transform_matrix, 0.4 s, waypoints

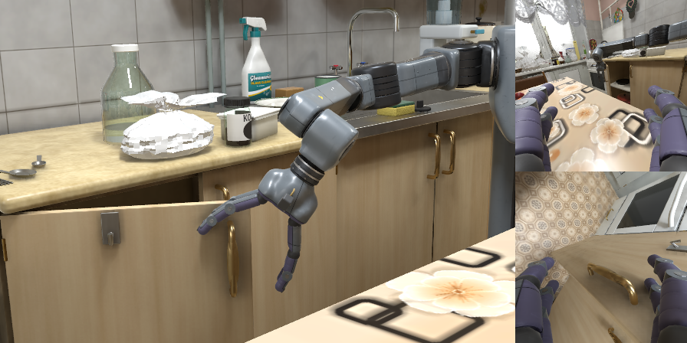R 806 -650 813, 11 -59 -80, 5 -80 60, 151, tips 22 -88 176, 22 87 176, -22 87 176, -22 -87 176. L 578 111 967, 29 -95 -7, -95 -27 -17, 151, tips 22 88 176, 22 -88 176, -22 -88 176, -22 88 176. Camera 1978 -357 1248, -95 -21 -23, -22 98 -2
right matrix: 0.993 0.046 0.111 0.806 0.104 -0.800 -0.591 -0.650 0.062 0.599 -0.799 0.813; gripper: 0.151; thumb: 0.022 -0.088 0.176; index: 0.022 0.087 0.176; middle: -0.022 0.087 0.176; ring: -0.022 -0.087 0.176
left matrix: -0.146 -0.946 0.290 0.578 -0.116 -0.275 -0.955 0.111 0.982 -0.173 -0.069 0.967; gripper: 0.151; thumb: 0.022 0.088 0.176; index: 0.022 -0.088 0.176; middle: -0.022 -0.088 0.176; ring: -0.022 0.088 0.176

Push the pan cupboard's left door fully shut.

right matrix: 0.994 -0.091 0.059 0.754 -0.043 -0.829 -0.558 -0.695 0.100 0.552 -0.828 0.807; thumb: 0.022 -0.087 0.176; middle: -0.022 0.088 0.176
left matrix: -0.147 -0.946 0.290 0.577 -0.116 -0.274 -0.955 0.111 0.982 -0.174 -0.070 0.967
